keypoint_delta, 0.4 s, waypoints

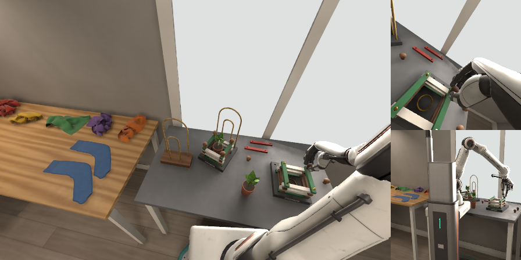R 557 650 411, -2 100 0, 21 1 98, 15, tips 21 51 176, 33 84 177, 8 90 177, -14 57 87, -30 57 77. Base. Camera 792, 0 70 71, 100 0 0

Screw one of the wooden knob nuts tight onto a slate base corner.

R497500501498501517507500481t502517494i499491497m500491497r500502494l499502495 B500500500
